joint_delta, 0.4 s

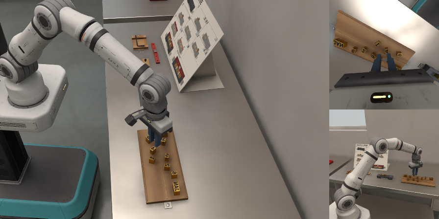R joints 29 37 77 0 66 -73, 609 -303 84, 0 -1 -100, -70 71 -1, 17. Torso joints 406. Base. Camera 663 -1051 955, -3 72 -70, 100 6 3

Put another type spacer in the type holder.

R443431615500457384483 B500500500
